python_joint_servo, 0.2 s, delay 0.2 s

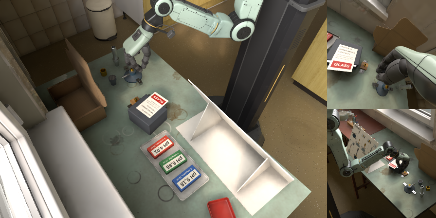R joints 19 -2 121 7 -87 -13, 506 -100 158, -8 -1 -100, 99 -8 -8, 0, tips 20 45 148, 31 63 150, 7 65 149, -14 50 68. Torso joints 732. Camera 782 594 855, -29 -52 -80, -87 49 0
arm.servo_j([0.326, -0.043, 2.108, 0.119, -1.511, -0.220])
arm.gripper.move(0.000)
arm.move_thumb(0.020, 0.045, 0.148)
arm.move_index(0.031, 0.063, 0.150)
arm.move_middle(0.007, 0.065, 0.149)
arm.move_ring(-0.014, 0.050, 0.068)
torso.move(0.732)

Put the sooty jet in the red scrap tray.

arm.servo_j([0.084, -0.042, 2.106, 0.096, -1.550, -0.166])
arm.gripper.move(0.001)
arm.move_thumb(0.021, 0.053, 0.146)
arm.move_index(0.029, 0.057, 0.148)
arm.move_middle(0.007, 0.061, 0.148)
arm.move_ring(-0.014, 0.052, 0.067)
